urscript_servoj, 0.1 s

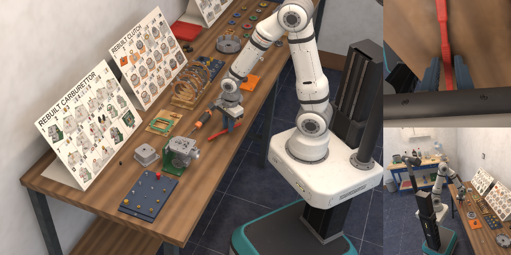R joints 51 13 142 0 25 -62, 258 -249 875, 0 -1 -100, 19 -98 1, 21. Torso joints 464. Base. Camera 1066 941 2119, -36 -66 -66, -88 47 0
servoj([0.8981, 0.2215, 2.4775, -0.0042, 0.4370, -1.0903])
rq_move(207)
set_torso([0.464])
set_base([0.000, 0.000, 0.0000])

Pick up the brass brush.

rq_move(190)
